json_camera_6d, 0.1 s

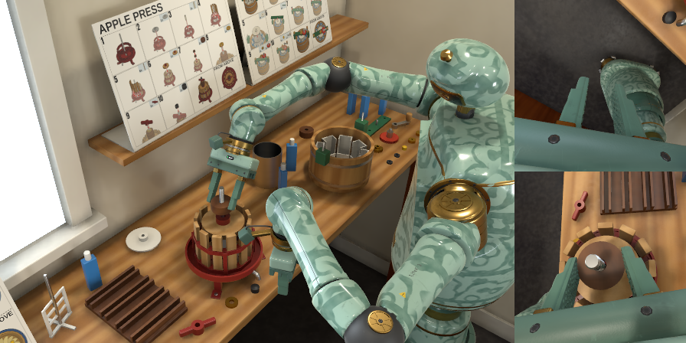R -86 71 1310, -29 95 4, -88 -29 38, 49. L 59 236 1159, -1 81 59, 26 -57 78, 28. Base. Camera 1057, 1 -81 -59
{"right": {"position": [-0.086, 0.071, 1.310], "rotation": [-0.379, -0.078, -0.922, -0.877, -0.287, 0.384], "gripper": 0.049}, "left": {"position": [0.059, 0.236, 1.159], "rotation": [-0.964, -0.165, 0.207, 0.264, -0.567, 0.780], "gripper": 0.028}, "base": [0.000, 0.000, 0.000]}

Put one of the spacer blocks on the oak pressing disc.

{"right": {"position": [-0.085, 0.090, 1.324], "rotation": [-0.378, -0.077, -0.923, -0.877, -0.289, 0.383], "gripper": 0.039}, "left": {"position": [0.059, 0.236, 1.159], "rotation": [-0.964, -0.165, 0.207, 0.264, -0.567, 0.780], "gripper": 0.028}, "base": [0.000, 0.000, 0.000]}
